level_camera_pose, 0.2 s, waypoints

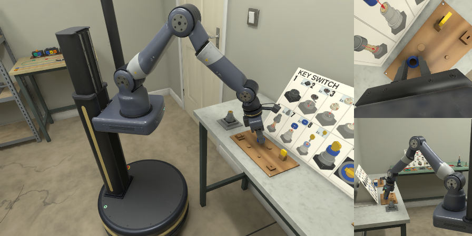R 311 586 713, 33 94 -7, -21 -1 -98, 30. Base. Camera 1417, -3 55 84, 100 6 0
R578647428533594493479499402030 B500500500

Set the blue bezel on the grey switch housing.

R575641433532595493480499402020
